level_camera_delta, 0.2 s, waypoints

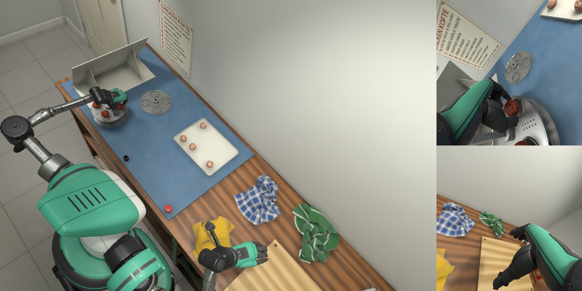R 237 1050 203, 23 97 6, 93 -24 28, 96, tips 15 -12 123, 21 106 124, 4 106 125, -13 107 122, -28 104 102. L -341 1241 939, -18 97 17, -69 0 -72, 21, tips 15 -22 124, 15 -70 126, 7 -44 69, -10 -41 62, -22 -40 56. Base. Camera 1354, 11 85 51, 99 -13 0

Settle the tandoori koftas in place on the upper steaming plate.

R500500500t500500500 L500501500500500500485t500497499i500504499m500500500r500500500l500500500 B500500500
